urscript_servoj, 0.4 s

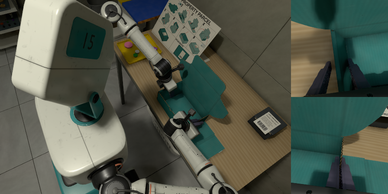R joints 89 37 -109 122 -155 79 101, 545 -127 28, 79 0 -62, -1 -100 0, 3. L joints 118 23 -126 105 -89 56 79, 507 101 33, 31 -1 -95, -1 -100 1, 45. Torso joints 281. Base. Camera 73 -311 891, 30 44 -85, 87 -49 5
servoj([1.5479, 0.6419, -1.8964, 2.1352, -2.7015, 1.3710, 1.7645]) # right
rq_move(250) # right
servoj([2.0643, 0.4025, -2.2001, 1.8411, -1.5468, 0.9791, 1.3744]) # left
rq_move(164) # left
set_torso([0.281])
set_base([0.000, 0.000, 0.0000])

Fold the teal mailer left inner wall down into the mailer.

servoj([1.5441, 0.6423, -1.9009, 2.1370, -2.7191, 1.3764, 1.7713]) # right
rq_move(255) # right
servoj([2.0616, 0.3983, -2.2028, 1.8357, -1.5442, 0.9864, 1.3693]) # left
rq_move(240) # left
set_base([0.000, 0.000, 0.0001])
